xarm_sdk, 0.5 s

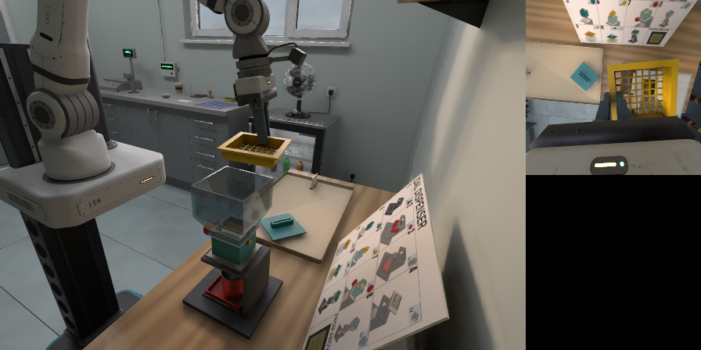R 544 132 1165, 17 4 -98, 18 -98 -1, 10. Base. Camera 791 -349 1322, -42 81 -42, 88 47 4
arm.set_servo_cartesian([543.5, 131.7, 1164.7, -179.7, -10.3, 10.3])
arm.set_gripper_position(74)
base.move(0.0, 0.0, 0.0)

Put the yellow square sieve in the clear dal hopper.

arm.set_servo_cartesian([545.2, 67.8, 1145.6, -180.0, -11.2, 0.3])
arm.set_gripper_position(0)
base.move(0.1, 0.0, 0.0)
